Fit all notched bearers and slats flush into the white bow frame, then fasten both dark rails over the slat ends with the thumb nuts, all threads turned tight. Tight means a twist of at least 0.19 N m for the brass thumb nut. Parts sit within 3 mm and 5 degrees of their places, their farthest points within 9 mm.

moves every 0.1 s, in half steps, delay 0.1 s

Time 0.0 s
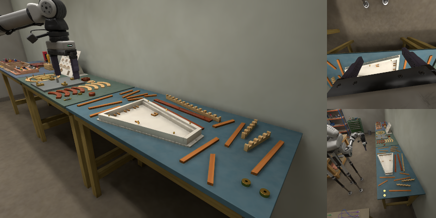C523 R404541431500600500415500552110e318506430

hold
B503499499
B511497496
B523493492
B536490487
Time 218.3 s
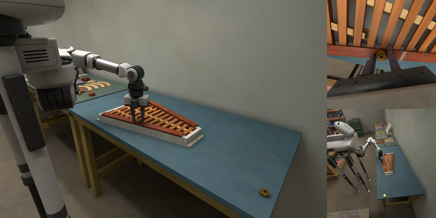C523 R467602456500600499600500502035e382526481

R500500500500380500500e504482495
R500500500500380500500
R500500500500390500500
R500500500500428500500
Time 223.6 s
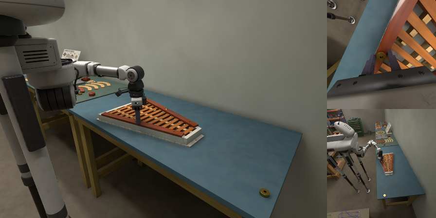C523 R467603456500600499466501594035e381541483

R500500500500382500500
R500500500500382500500e500496500
R500500500500382500500
R500500500500382500500
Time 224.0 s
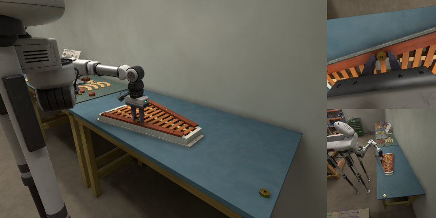C523 R467603456500600500408500538035e381540483

R500500500500382500500
R500500500498382499500
R500500500498382499500
R500500500500382500500
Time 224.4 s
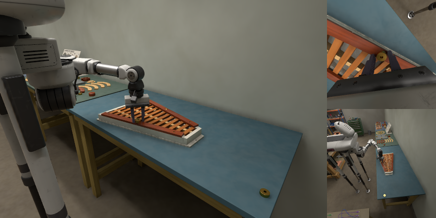C523 R467603456500600499410500457035e381537482

R500500500500382500500e501490498
R500500500500382500500
R500500500500380500500
R500498500500382500500
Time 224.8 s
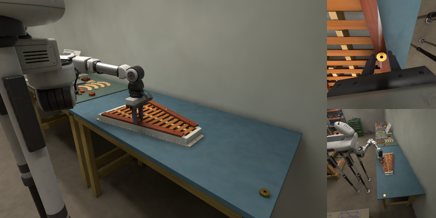C523 R467603456500600499472499404035e381534482

R500500500500382500500e501488498
R500500500500382500500
R500500500500382500500
R500500500500382500500e501488498
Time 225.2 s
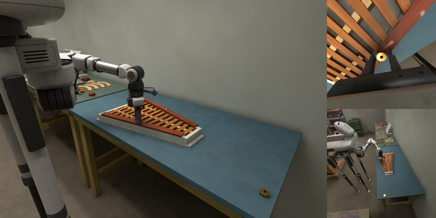C523 R467603456500600499552499415035e381531482

R498500499500382500500
R500500500500382500500
R500500500500382500500
R500500500500382500500
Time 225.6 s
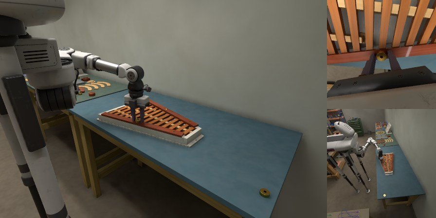C523 R467603456500600499598500481035e381528481

R500500500500382500500e503484497
R500500500500382500500
R500500500500380500500
R500500500500388500500
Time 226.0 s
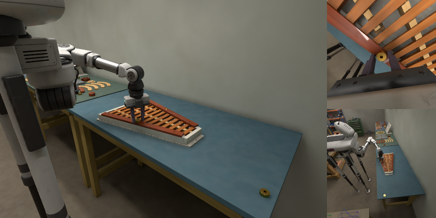C523 R467603456500600499580500561035e382524480

R500500500500428500500
R500500500500472500500
R500500500
R500500500500500500465
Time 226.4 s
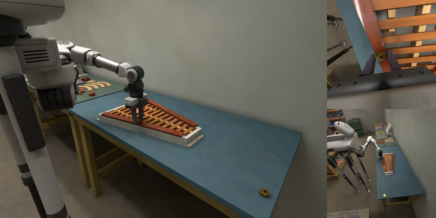C523 R467603456500600499556500583035e382522480

hold
hold
hold
hold
hold
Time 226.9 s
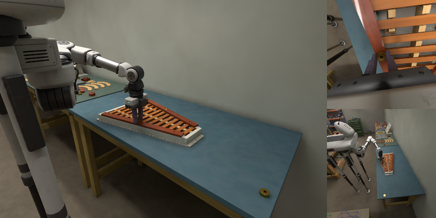C523 R467603456500600499556500583025e382522480

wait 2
R500500500500546500500
R500500500500594500500e496522505
R500500500500616500500
R500500500500618500500
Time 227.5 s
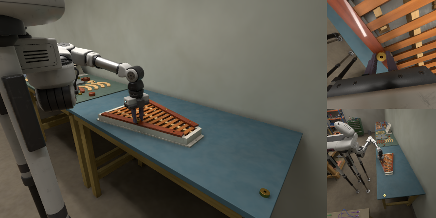C523 R467603456500600499590500544025e382525480

R500500500500618500500
R500500500500618500500
R500500500500618500500e498522504
R500500500500618500500
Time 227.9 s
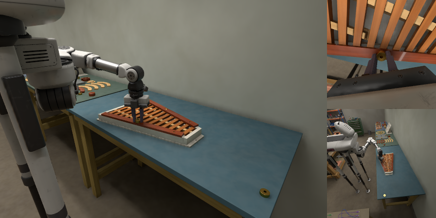C523 R467603456500600499593500463025e381529481

R500500500500618500500
R500500500500618500500
R500500500500618500500
R500500500500618500500
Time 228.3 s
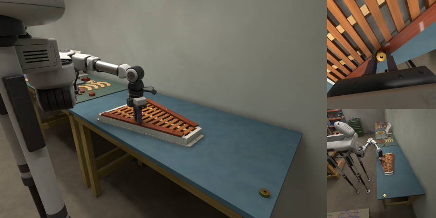C523 R467603456500600499535499406025e381532482

R500500500500618500500e498522504
R500500500500620500500
R500500500500620500500
R500500500500618500500
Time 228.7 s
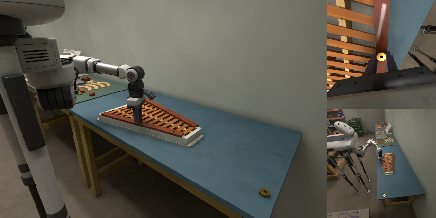C523 R467603456500600499453499412025e381536482

R500500500500618500500
R500500500500618500500
R500500500500618500500
R500500500500618500500
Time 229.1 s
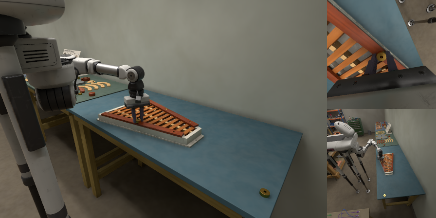C523 R467603456500600499403499475025e381538482

R500500500500618500500e495516502
R500500500500618500500
R500500500500618500500
R500500500500618500500
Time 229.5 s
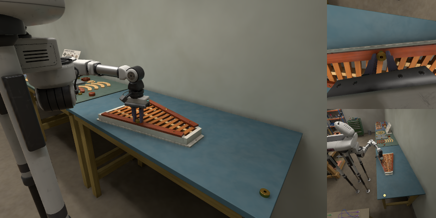C523 R467603456500600500416500555025e381540483

R500500500500618500500
R500500500500618500500
R500500500500620500500e497516501
R500500500500612500510
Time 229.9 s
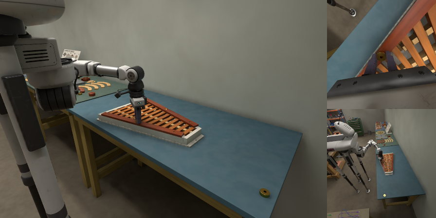C523 R467603456500600500485500599025e381542483

R500500500500572500500
hold
R500500500500504500500
hold
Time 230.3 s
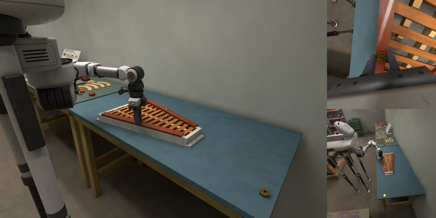C523 R467603456500600500517500599035e381543483

hold
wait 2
R500500500500454500500
R500500500500408500500
R500500500500384500500
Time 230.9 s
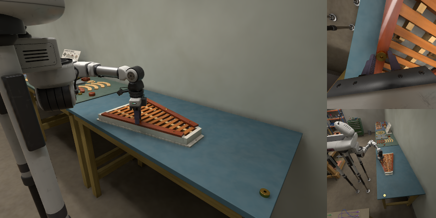C523 R467603456500600500486500599035e381542483

R500500500500382500500
R500500500498382499500
R500500500498382499500
R500500500500382500500e503496499
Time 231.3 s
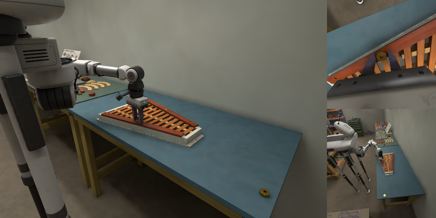C523 R467603456500600499417501557035e380540483

R500500500500382500500
R500500500500382500500
R500498500500382500500
R500500500500382500500
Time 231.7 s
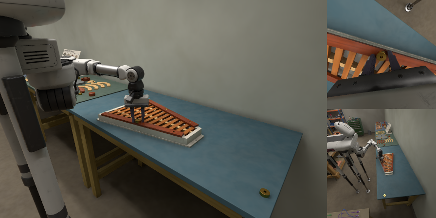C523 R467603456500600499403500477035e381538482

R500500500500382500500
R500500500500380500500e500494500
R501500498500380500500
R500500500500382500500
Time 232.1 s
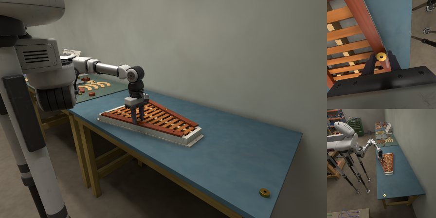C523 R467603456500600499453499412035e381536482

R500500500500382500500
R500500500500382500500
R500500500500382500500
R500500500500382500500
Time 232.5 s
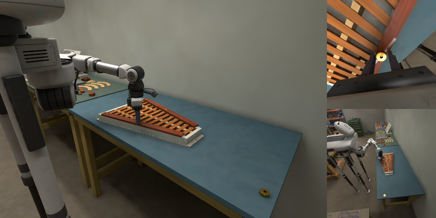C523 R467603456500600499533499406035e381533482

R500500500500382500500e501490498
R500500500500382500500
R500500500500382500500
R500500500500382500500
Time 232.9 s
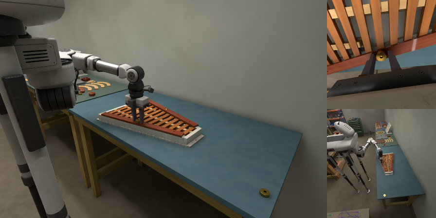C523 R467603456500600499592500462035e381530481

R500500500500382500500
R500500500500382500500e499486497
R500500500500382500500
R500500500500382500500
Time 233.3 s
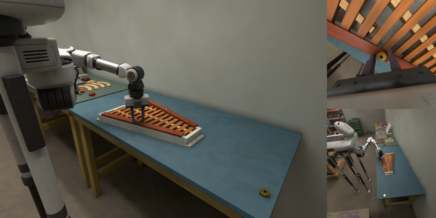C523 R467603456500600499590500543035e382527481

R500500500500390500500
R500500500500428500500
R500500500500470500500
hold
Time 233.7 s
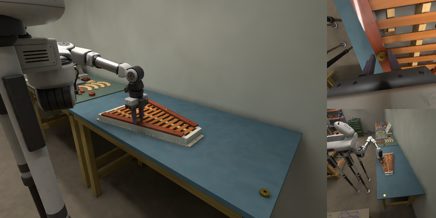C523 R467603456500600499556500583035e382523480

R500500500500500500465
hold
hold
hold
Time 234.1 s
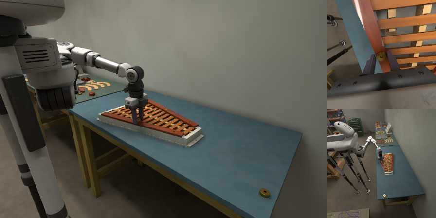C523 R467603456500600499556500583026e382523480

hold
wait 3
R500500500500544500500
R500500500500586500500e498520504
R500500500500608500500
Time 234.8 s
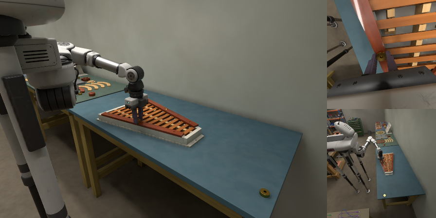C523 R467603456500600499571500570026e382525480

R500500500500608500500
R500500500500610500500
R500500500500610500500
R500500500500610500500
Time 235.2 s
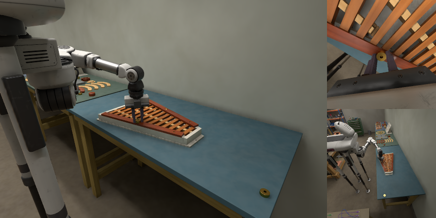C523 R467603456500600499600500501026e381528481

R500500500500608500500e498520504
R500500500500608500500
R500500500500610500500
R500500500500610500500
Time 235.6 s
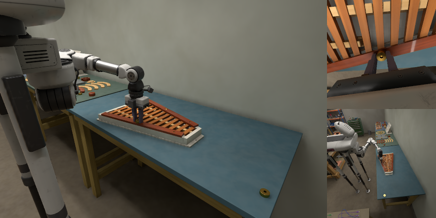C523 R467603456500600499572499431026e381532482

R500500500500610500500
R500500500500610500500
R500500500500610500500
R500500500500610500500e501520503
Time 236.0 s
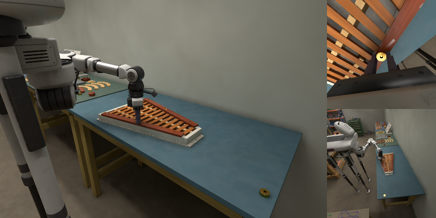C523 R467603456500600499503499400026e381534482

R500500500500610500500
R500500500500608500500
R500500500500608500500
R500500500500610500500
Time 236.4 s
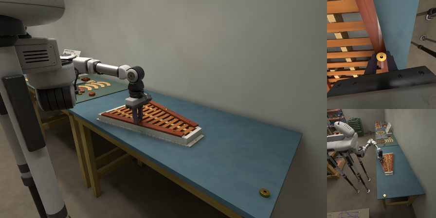C523 R467603456500600499433499426026e381537482

R500500500500610500500
R500500500500610500500
R500500500498610499500
R500500500498610499500
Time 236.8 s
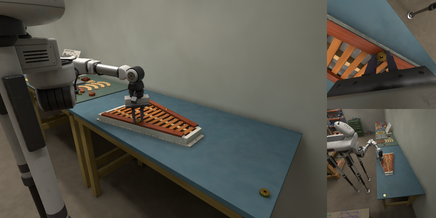C523 R467603456500600500400500495026e381539483

R500500500500608500500
R500500500500608500500e499516502
R500500500500602500500
R500500500500568500500
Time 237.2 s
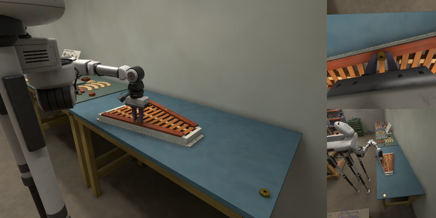C523 R467603456500600499424500565025e381541483

R500500500500530500500
hold
hold
R498500499500548500500
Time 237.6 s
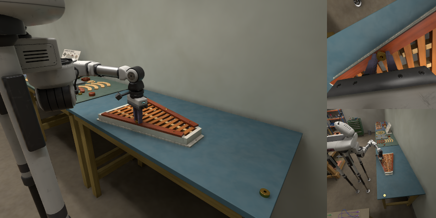C523 R467603456500600499438501578025e381541483

R498500499500592500500
R500500500500614500500
R500500500500608500500
R500500500500572500500
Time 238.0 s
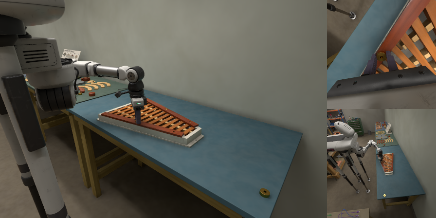C523 R467603456500600499491501600026e381542483

hold
R502500501500508500500
hold
hold
R500500500500504500514
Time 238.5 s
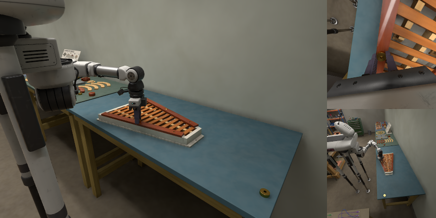C523 R467603456500600499512501599025e381542483

hold
hold
hold
hold
hold
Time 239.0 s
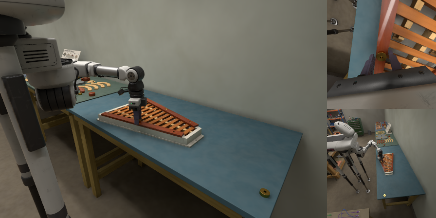C523 R467603456500600499514501599039e381542483

R506476496500500500506
R514454487500496500500
R540454463501480498500
R566472441500460500500
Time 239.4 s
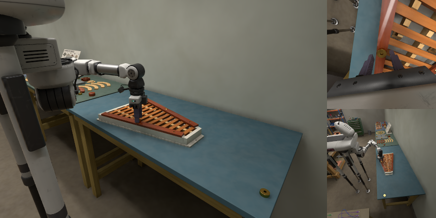C523 R469597454500600500511500599045e386538484

R583488427498446499500
R588496420498438499500
R589500418501432498500
R588500420501430498500
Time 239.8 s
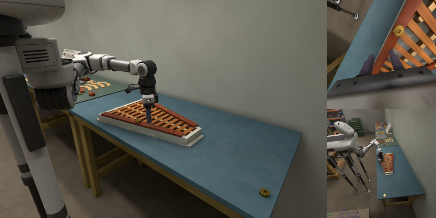C523 R485595439500600499473501596045e413533487

R587500424499428497500
R584498425499428497500
R582498424498428499500e616490467
R582500424498426499500e613492459
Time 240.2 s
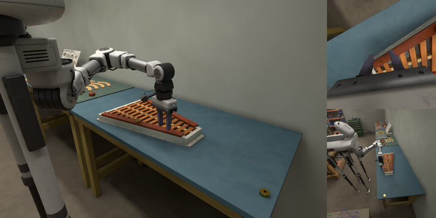C523 R503595424500600500430500571045e438529482

R582500426498426499500e605492453
R581500428501426498500e599486447
R579498427501426498500e595490440
R581498428501426498500
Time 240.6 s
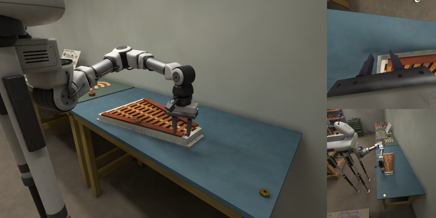C523 R520595409500600501404500526045e460527471

R582500426498426499500
R582500426498426499500
R582500426499426497500
R582498426501426498500
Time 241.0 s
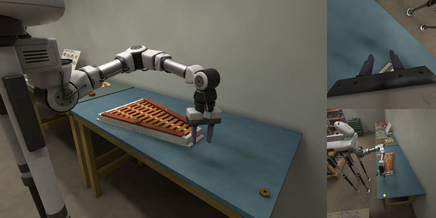C523 R537595394499600500403499474045e477526456

R582498424499428497500
R585500423498430499500
R586500421498430499500
R588500422500432500500
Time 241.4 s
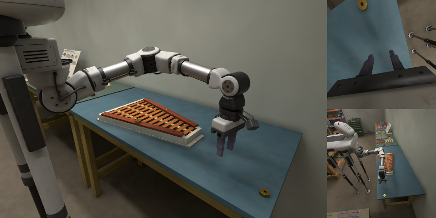C523 R554595378499600500428500430045e490528436

R587504424501436498500
R582514426501444498500
R566530441499460497500
R548544459498476499500
